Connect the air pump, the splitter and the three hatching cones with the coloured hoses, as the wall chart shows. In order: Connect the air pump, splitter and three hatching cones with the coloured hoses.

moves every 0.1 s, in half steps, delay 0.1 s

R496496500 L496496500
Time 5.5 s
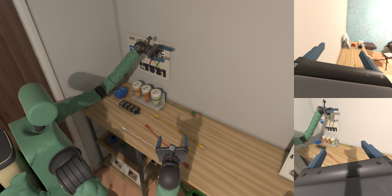C538 R519683411517507598597482484110e483796321 L526649552585507447447520418110e390733577

R496492500 L496494500
R497482501e499488502 L496484500e507488495
R498470499e498474504 L496470500e507474495
R496458498e499462502 L496454500e507462495
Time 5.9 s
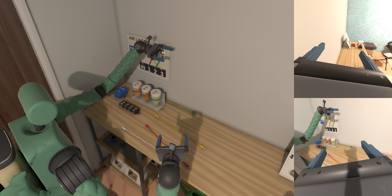C538 R519681411517507598597482484110e483795321 L526647552585507447447520418110e390732577

R496448500e507452499 L496446500e509454496
R496442500e510448498 L496442500e509450496
R496450500e504454500 L496450500e507456495
R497456501e499460502 L497458501e507462495
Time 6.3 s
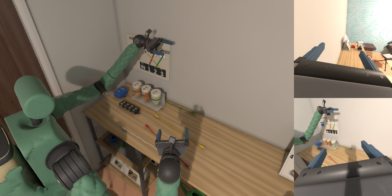C538 R519670410517507598597482484110e484785320 L525636552585507447447520418110e390722577

R497456501e498460504 L497458501e507462495
R496452500e501458503 L496452500e506458497
R496454500e499458502 L496454500e506458497
R496454498e499458502 L496454500e507458495
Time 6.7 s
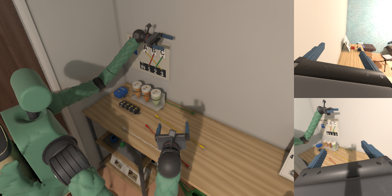C538 R519661411517507598597482484110e484776320 L526627552585507447447520418110e390713577

R496456498e499460502 L496456500e507460495
R497456501e501460503 L496456500e507460495
R497456501e501458503 L496456500e507460495
R496460500e495464504 L496460500e507464495
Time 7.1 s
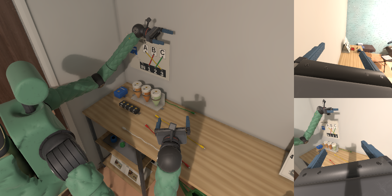C538 R519653411517507598597482484110e484767320 L526618552585507447447520418110e390704577

R496472500e488476505 L496472500e506474494
Re491488504
hold
hold
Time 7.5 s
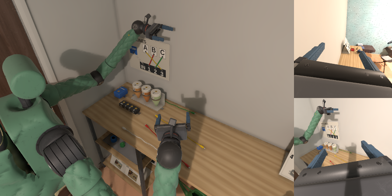C538 R519649411517507598597482484110e482761321 L525614552585507447447520418110e389698577

hold
hold
hold
B500497501
B499492504
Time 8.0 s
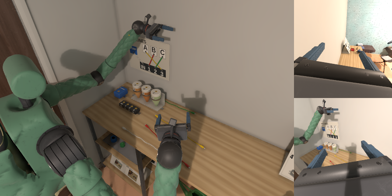C538 R519648411517507598597482484110e482761321 L526614552585507447447520418110e390698577

B499487507
B499482509
B499476511
B498471514
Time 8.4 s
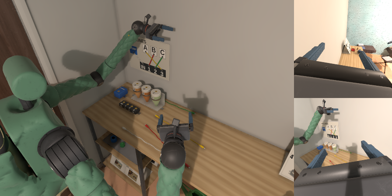C538 R522648410515507599597482486110e487761319 L526614551585507449448520417110e390698573

R496496498 B498466517
B498462519
B498457521
B498454522
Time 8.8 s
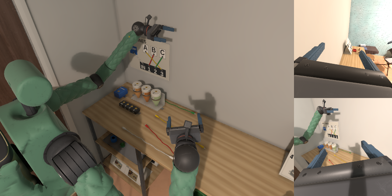C538 R531648407511507599598482491110e500761315 L528614548588507453452520414110e391698564

B497450524
B497447525
B497445526
B497444527
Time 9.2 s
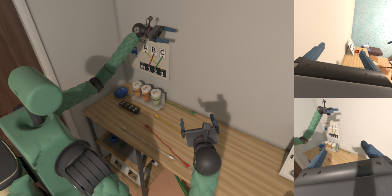C538 R544648403504507600598482498110e520761309 L531614544591507459459520411110e393698550

B497443528
B498442528
B498441529
B497441529
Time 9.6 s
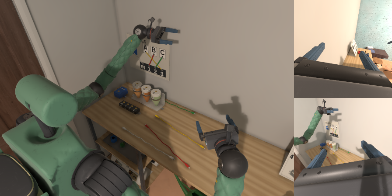C538 R559648401495507600598482506110e543761305 L535614540594507467466520408110e397698534

B497442528
B497445526
B497447526
B498450525
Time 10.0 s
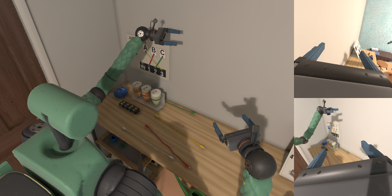C538 R575648399487507599597482514110e567761302 L540614535596507475474520406110e402698519

B498452524
B498454522
B498459520
B498463517
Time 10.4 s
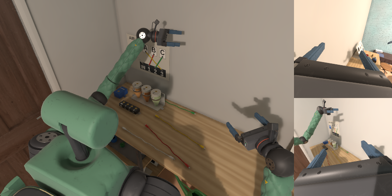C538 R588648399480507598596482521110e587761302 L543614533598507482481520404110e407699506

B498469515
B498474513
B499478511
B499484508
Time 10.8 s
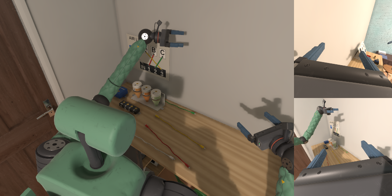C538 R597648399475507597595482525110e601761303 L545614531599507486485520403110e411699498

B499490505
B500495502
hold
hold
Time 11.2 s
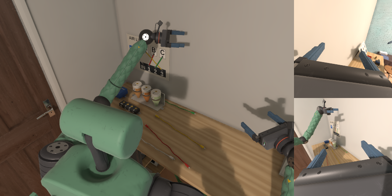C538 R600648399474507596595482527110e605761303 L547614530599507488487520403110e413699495

hold
hold
hold
hold
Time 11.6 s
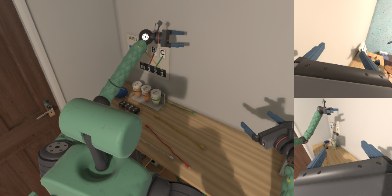C538 R600648400474507596595482527110e605761303 L546614530599507488487520403110e413698495

hold
hold
R492510507 L491514500
R487526520496500498500 L487536500501502503500
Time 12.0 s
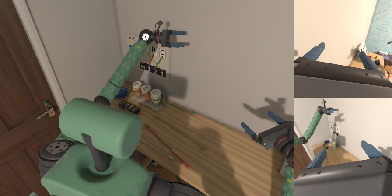C538 R600648400474507596595482527110e605761303 L547614530599507488487520403110e413698495

R480552537488498498500 L477570501501504512500
R476572550476494494500 L470598500501508523500
R472590557462490491500 L466618500503512538500
R472592557452490488500 L464620499504516548500
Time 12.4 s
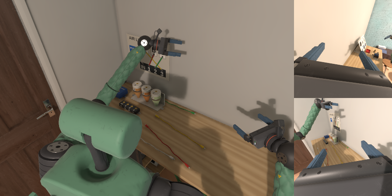C538 R596662409471520594593483532110e603762300 L542632531597519484480519404110e407704494

R472592553448490486500 L463620501509518552500
R472592553445490484460e584400490 L461620502510518553460e485472510
R473590551446490483460e588390508 L460618504512516554460e492474507
R474586549447490481460e586388525 L460616504513516552460
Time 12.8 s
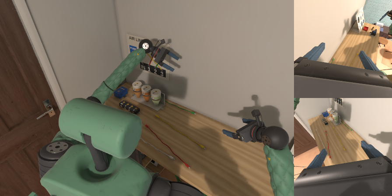C538 R591682421469556577589488544098e617746294 L535658531580554475463514408098e399699495

R477582544451492481460e574398544 L460608504515514549460
R481574540456492481462e551432570 L461598504515512544462
R482570538457492479500e529470599 L464594504516512542500
R481568540458494480500e514488614 L463592505519512542500
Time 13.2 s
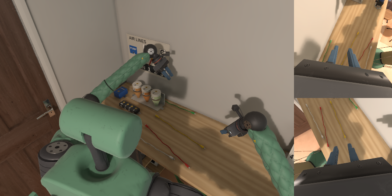C538 R587700431474582550584494553031e632727302 L527682532554580475450508414031e396695497

R480570542458494478500e506494621 L462596507520512543500
R479574543455492474500e496502631 L460602508524512544500
R479572543455492474500e485510630 L460600508525512543500
R481566540461494475500e482508615 L462592507524512540500
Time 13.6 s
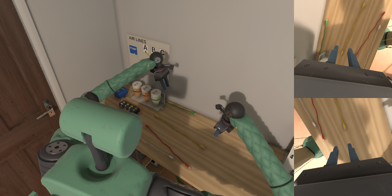C538 R583717440488597520581498559031e634725326 L520703534524596486440503420031e395692497

R484554535468494479500e499474588 L469576506522510532500
R486550531470494480500e514440575 L473568504523510530500e511478506
R489546528471496478500e520422574 L472564506522508527500e508466506
R489548528474496477500e515418578 L473564508523508526500e512480504
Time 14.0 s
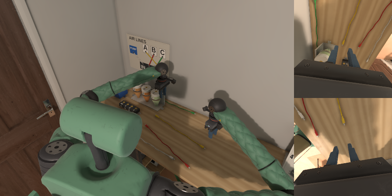C538 R580730448504600494578500563031e634719345 L514721536499600501434500425031e395689498

R487548529474494477500e508418583 L473570508523508526500
R488554532472494476500e497418596 L473576508524510527500
R488560532470494475500e485422605 L472580510527510526500
R489566530474496477500e478434601 L475586509525508525500
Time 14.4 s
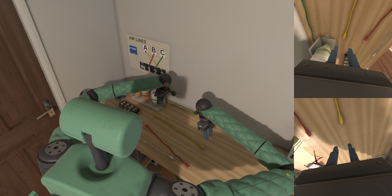C538 R579741455522594475575500566031e636701362 L508737538481596519429500429031e395686498

R488570527481496481500e473450590 L478590507520506517500
R491564522489498487500e474466570 L483580502514504512500
R493548514496498495500e482474547 L488558501
R494532506e487480534 L493540496502502501500
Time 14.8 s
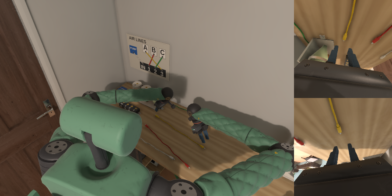C538 R577756461534586463574500567031e632689379 L505755540470590532427500432031e397691498

R495516502e490486524 L495520497
R496504500e491494518 L496506498
R497500501e493500514
hold
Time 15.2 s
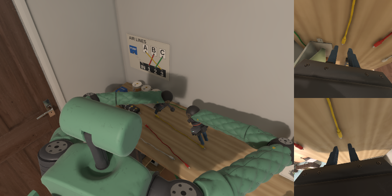C538 R576760461534587463574500568031e631684382 L504760540470590532426500433031e397693497

hold
hold
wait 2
L498496499
R496494498 L498494499
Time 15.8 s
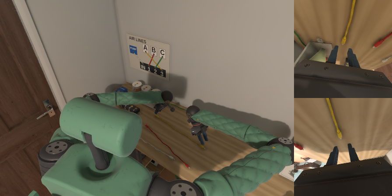C538 R576760462534587463573500568031e631684382 L504760540471590532426500433031e396694497

R496494495
L497494496
R496496498
hold
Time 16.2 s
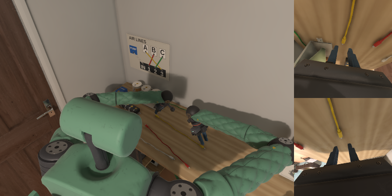C538 R576759461534587463573500568031e631684382 L504759540471590532426500433031e396694497

hold
R492512502e488494523 L494512503
R486528504e484482535 L488528505
R486538506e478484541 L487542507
R488542505500502500500e481488535 L488546505
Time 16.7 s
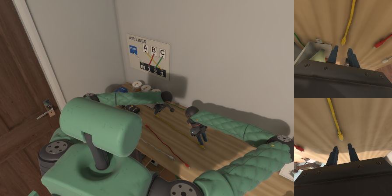C538 R575763462534587463574500568031e630682385 L503762540471590532426500433031e396695497

R492538502500502500500e482500529 L495540502
R496528500 L496530498
R498514499 L498512499
R499506497 L498504499
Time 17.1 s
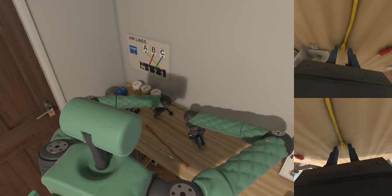C538 R574771463534586463574500567031e628680389 L502771541470590532426500433031e396699496

L498500499
hold
R498498499500500500469 L498498499500500500469
hold
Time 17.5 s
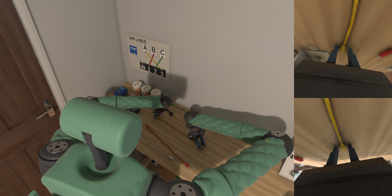C538 R574772463534587463574500567031e628681389 L502772541471590532426500433031e396699495

hold
hold
hold
hold
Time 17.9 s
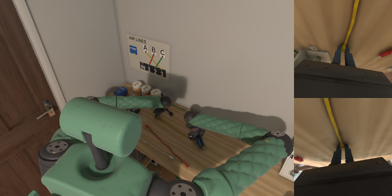C538 R574772463534587463574500567013e628681389 L502772541470590532426500433013e396699496

hold
R498496499
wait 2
R498484499 L497482496
R496468500 L496462498
R484446509504500502500 L492430502497498496500
R465430522506500506500 L484410509495494493500
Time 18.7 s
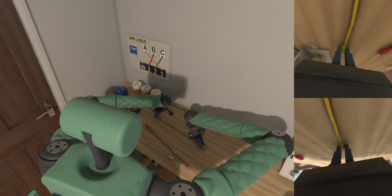C538 R574769463533587463574500567013e628680389 L502769541471590532426500433013e396697496

R441432543514502512500 L469414520487486486500
R417444562522504518500 L456430531479478480500
R404454574528504524500 L448442538476472473500
R401462576529504527500e474510536 L447452540476468469500
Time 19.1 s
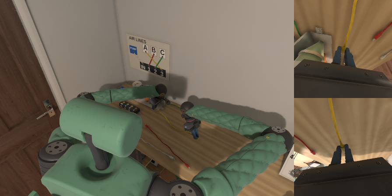C538 R562756472526592472575500566013e626676393 L496752545477595521433500426013e387691497

R399468575531506528500e470514539 L446458542476466465500
R396472576533506527500 L444464541478466464500
R398478577535504528500 L444470541481466463500
R399482580535504528500 L446472542484466462500
